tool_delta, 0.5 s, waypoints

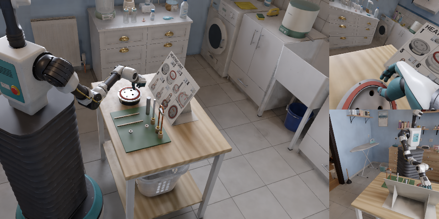R -81 1166 1554, -10 98 16, 64 -6 77, 21, tips 15 29 125, 24 64 126, 6 65 125, -10 41 63, -22 40 57. Base. Camera 1233, 6 65 76, 100 -9 0

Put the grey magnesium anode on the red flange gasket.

R504501480500500500500t500500500i500501500m500501500r500499503l501500502 B500500500
